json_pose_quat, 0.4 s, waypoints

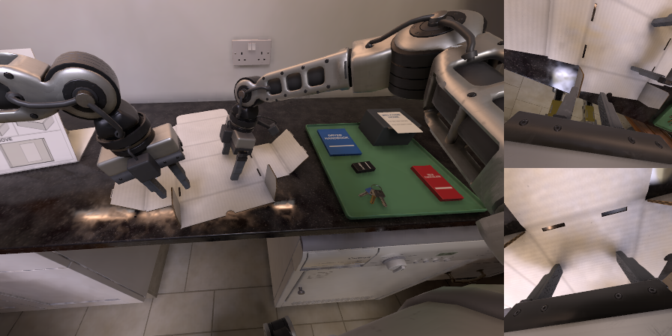R 507 -63 17, -2 32 -95, -100 -5 0, 100. L 383 68 100, 3 -18 -98, 9 -98 18, 38. Base. Head -15 46. Camera 114 -21 394, 67 -18 -72, -26 -96 0
{"right": {"position": [0.507, -0.063, 0.017], "rotation": [0.111, -0.716, 0.680, 0.116], "gripper": 0.100}, "left": {"position": [0.383, 0.068, 0.100], "rotation": [0.089, 0.995, 0.047, 0.009], "gripper": 0.038}, "base": [0.000, 0.000, 0.000], "head": [-0.267, 0.801]}

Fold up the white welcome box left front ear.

{"right": {"position": [0.507, -0.064, -0.002], "rotation": [0.110, -0.718, 0.679, 0.112]}, "left": {"position": [0.381, 0.079, 0.103], "rotation": [0.068, 0.978, 0.196, 0.004], "gripper": 0.055}, "head": [-0.265, 0.800]}
